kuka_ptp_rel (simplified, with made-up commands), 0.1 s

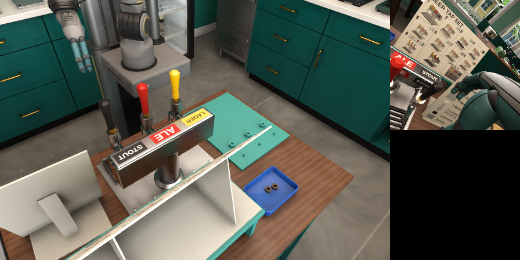R joints 53 -7 -4 103 25 56 -46, 333 -287 393, 0 0 -100, 94 -34 0, 60, tips 12 3 104, 20 76 105, 5 76 106. Torso joints 553. Base. Camera 968 -458 747, -54 46 -71, 63 77 2

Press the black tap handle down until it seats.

PTP_REL {A1 0.12, A2 -0.38, A3 -0.29, A4 0.01, A5 0.02, A6 0.50, A7 -0.23}
GRIP(60.6)
